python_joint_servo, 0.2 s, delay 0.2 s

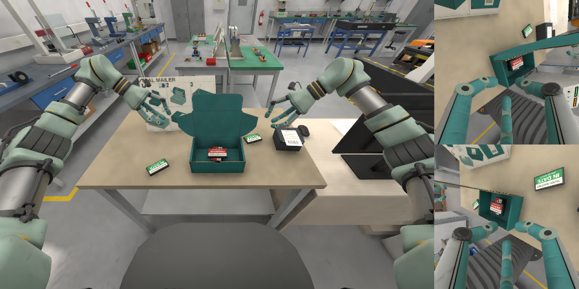R joints 77 45 -56 77 -106 106 -69, 585 -219 235, 8 64 -77, -35 -70 -62, 35, tips 0 -26 147, 22 13 147, -22 13 147. L joints 78 38 -52 62 -115 117 -87, 609 217 233, 1 -66 -75, 27 -72 63, 36, tips 0 26 146, 23 -13 147, -22 -13 146. Torso joints 392. Base. Head 0 45. Camera 108 0 579, 70 0 -71, 0 -100 0
right.servo_j([1.352, 0.787, -0.976, 1.339, -1.857, 1.848, -1.211])
right.gripper.move(0.035)
right.move_thumb(0.000, -0.026, 0.147)
right.move_index(0.022, 0.013, 0.147)
right.move_middle(-0.022, 0.013, 0.147)
left.servo_j([1.366, 0.657, -0.906, 1.088, -2.000, 2.044, -1.519])
left.gripper.move(0.036)
left.move_thumb(0.000, 0.026, 0.146)
left.move_index(0.023, -0.013, 0.147)
left.move_middle(-0.022, -0.013, 0.146)
torso.move(0.392)
base.move(0.000, 0.000, 0.000)
head.move(-0.001, 0.785)

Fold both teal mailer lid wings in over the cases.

right.servo_j([1.470, 0.531, -1.094, 0.819, -1.881, 1.924, -1.331])
left.servo_j([1.427, 0.509, -0.941, 0.814, -2.046, 2.016, -1.380])
left.move_index(0.022, -0.013, 0.146)
left.move_middle(-0.023, -0.013, 0.146)
head.move(0.000, 0.785)
